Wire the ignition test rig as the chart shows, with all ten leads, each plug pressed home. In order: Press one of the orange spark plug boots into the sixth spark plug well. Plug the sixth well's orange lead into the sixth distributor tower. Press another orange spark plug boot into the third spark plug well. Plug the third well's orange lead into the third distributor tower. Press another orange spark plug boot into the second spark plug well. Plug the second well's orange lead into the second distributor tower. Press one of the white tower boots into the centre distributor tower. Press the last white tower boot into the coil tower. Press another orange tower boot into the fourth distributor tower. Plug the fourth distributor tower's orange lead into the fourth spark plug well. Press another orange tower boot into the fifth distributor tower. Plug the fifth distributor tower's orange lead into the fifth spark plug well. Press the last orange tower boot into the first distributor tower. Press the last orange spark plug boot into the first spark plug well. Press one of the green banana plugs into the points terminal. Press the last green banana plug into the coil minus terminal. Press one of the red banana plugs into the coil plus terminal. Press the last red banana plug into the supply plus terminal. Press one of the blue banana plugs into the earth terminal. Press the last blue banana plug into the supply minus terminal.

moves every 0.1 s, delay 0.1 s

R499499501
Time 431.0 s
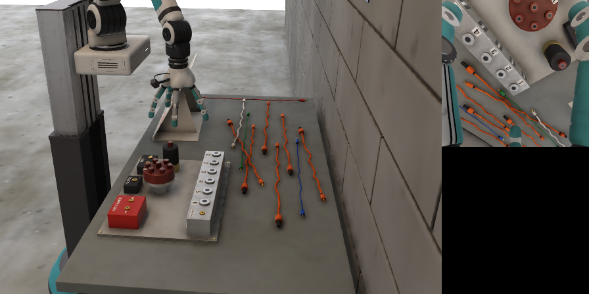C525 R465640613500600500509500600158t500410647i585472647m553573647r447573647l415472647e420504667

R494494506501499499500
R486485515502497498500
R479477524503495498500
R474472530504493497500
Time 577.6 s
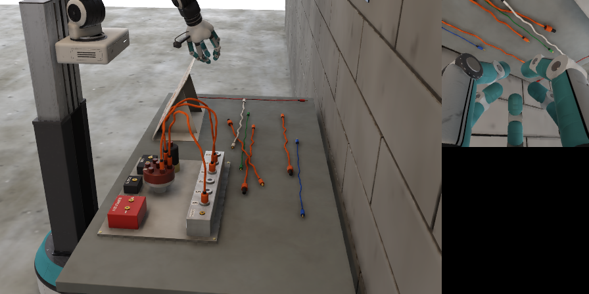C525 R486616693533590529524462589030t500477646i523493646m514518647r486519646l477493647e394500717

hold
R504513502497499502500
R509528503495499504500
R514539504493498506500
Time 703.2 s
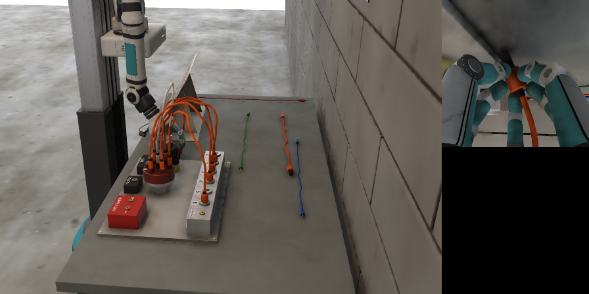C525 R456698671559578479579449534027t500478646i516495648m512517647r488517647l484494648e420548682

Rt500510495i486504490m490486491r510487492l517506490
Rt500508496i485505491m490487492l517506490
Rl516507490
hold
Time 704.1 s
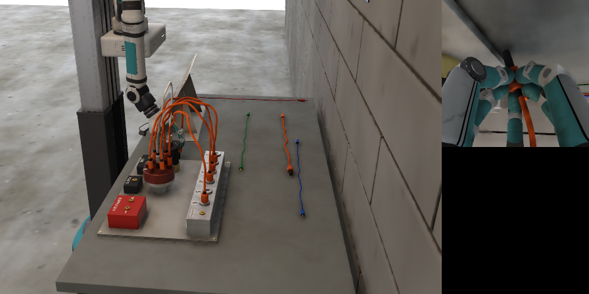C525 R456696671559578479579449534017t500484644i513495646m510512645r489514645l487494647e419545683

R500476501
R500474501
R500483501
R500493500
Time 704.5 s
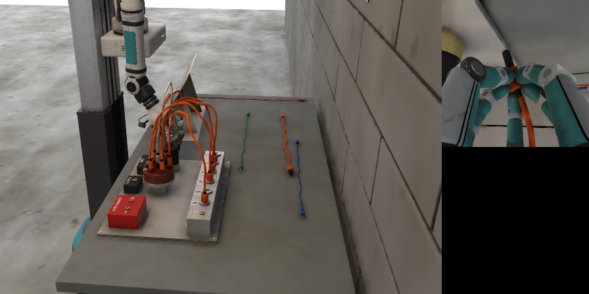C525 R456687672559578479579449534017t500484644i513495646m510512645r489514645l487495646e419537687

hold
hold
hold
hold
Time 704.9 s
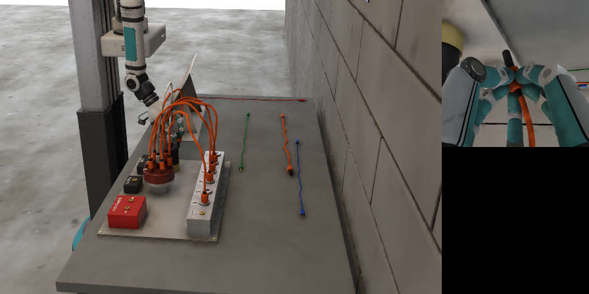C525 R456686671559578479579449534017t500484644i513495646m510512645r489514645l487495646e418535688

R513502510503500499500
R526504519507499497500
R535505523509499496500
R537505524510499496500
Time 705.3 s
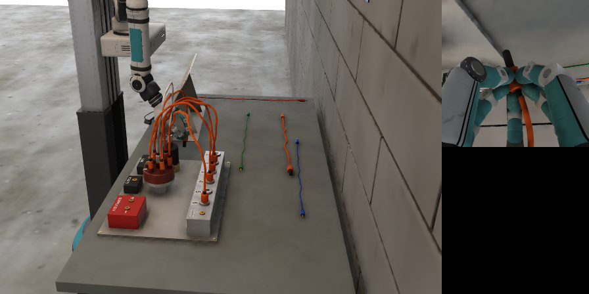C525 R466687678562577486577443530017t500484644i513495646m510512645r489514645l487495646e426537689

R538505526511498497500
R537505526510498497500
R534506524509499497500t500502500i491503495m494493496r506493496l511505494
R529507521509499498500t500500501i494502497m496496498r504496498l507504496
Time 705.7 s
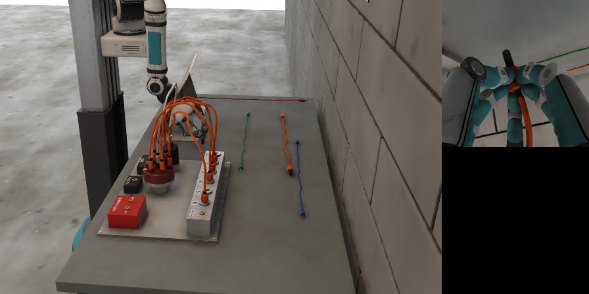C525 R480690688565576497574437523017t500484644i513495646m510512645r489514645l487495646e436540692

R520509514507499499500
R511512508504500499500t500502499i492503495m494494496r506494496l510505494
R505511504t500504498i490504494m493492495r507492495l511505493
R501510502l512505493
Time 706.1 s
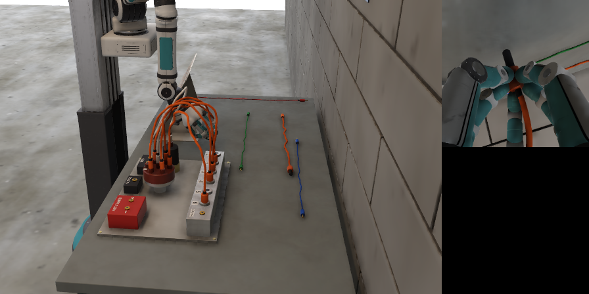C525 R489695693566575504573434518017t500484645i514495646m510512646r489514646l487494647e445546693

R499507501t500497500i498501497m498499497r502498497l503502496
R499504500500500500500t500499501i500501499m499500499r502499499l500502498
Rt500494502i508498501m503506501r498505501l491499500
Rt500490502i512497501m506510501r495509501l487497500
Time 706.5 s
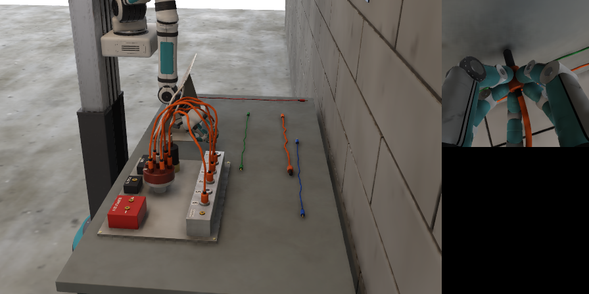C525 R489697693567575504573434518021t500481645i516495646m511514646r488515646l485495646e446549692

Rt500487502i515495501m509513501r492513501l484496501
R499499501t500488500i513496500m510513500r490515500l487496500
Rt500489500i511496500m507510500r489516500l488496501
R499499501t500490500i510497500m506508500r489516499l489496500
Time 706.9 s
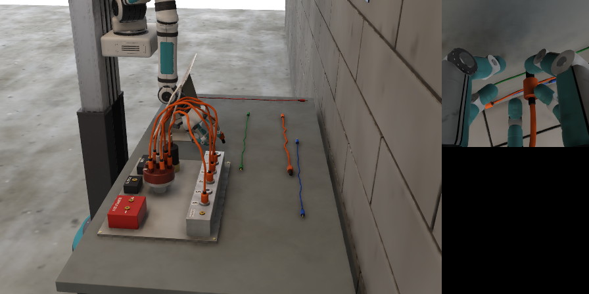C525 R489697693566575504573434518051t500468647i530490646m520527646r480528646l470490646e446549692

Rt500491500i509497500m504506500r495508500l491497500
Rm503504500r499501500l494498500
Rr502497501
R499498501r502497501
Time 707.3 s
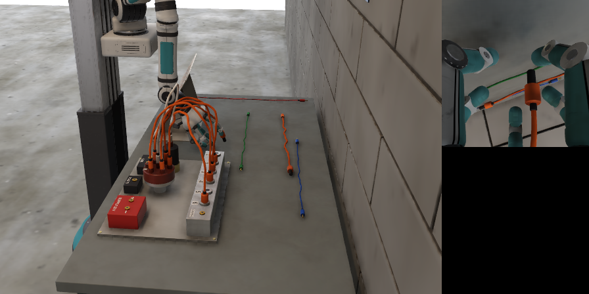C525 R488697693566575504573434518071t500457647i540487646m525534646r474537646l460487646e446549692

R495495501
R491490500
R485483499
R480477499
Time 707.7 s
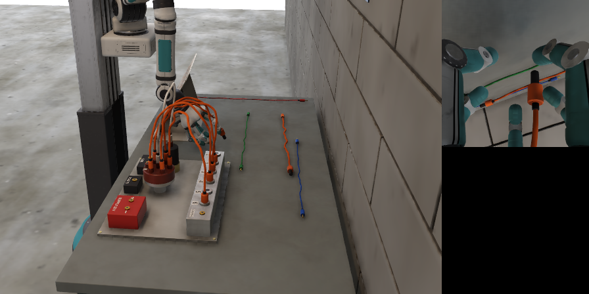C525 R486694693566575504573434518070t500457647i540487646m525535646r475535647l459487647e444547692

R476473499
R475473499r500500499
R484482500
hold
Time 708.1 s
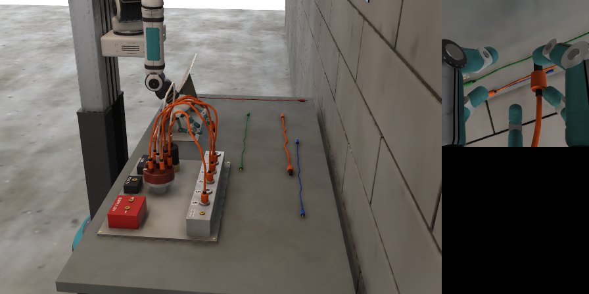C525 R476683692566575504573434518069t500457647i541487646m525535646r475534646l459487647e433535693

R500499501
hold
Rr499501501
hold
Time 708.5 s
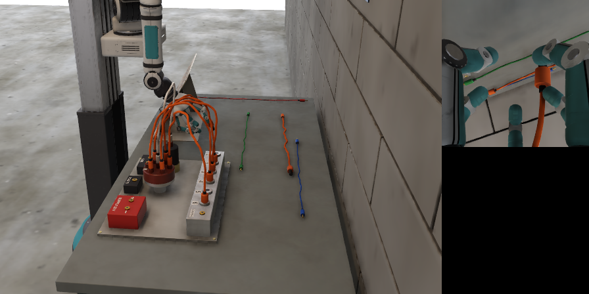C525 R476683692566575504573434518070t500457647i541487646m525535646r475534646l459487647e432535693

hold
hold
hold
Rr501499500
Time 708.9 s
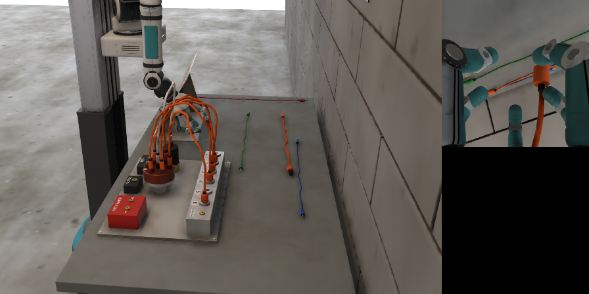C525 R476683692566575504573434518070t500457647i541487646m525535646r474535647l459487647e433535693

hold
hold
hold
hold
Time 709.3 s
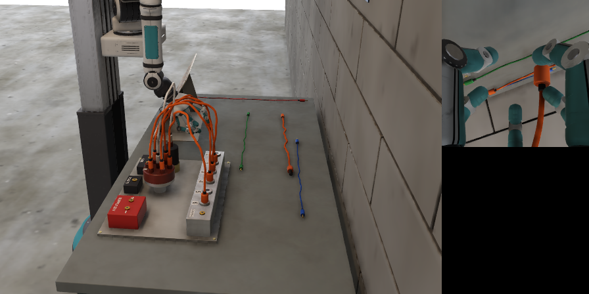C525 R476683692566575504573434518070t500457647i540487646m525535646r475534647l459487647e433535693

R492499499
R485498497
R480497495
R478497495
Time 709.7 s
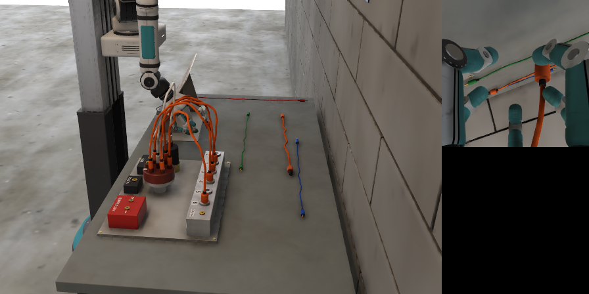C525 R472683691566575504573434518069t500457647i540487646m525535646r475534647l459487647e430535692

R475497494
R476497494r500501499
R485498497
R495499500
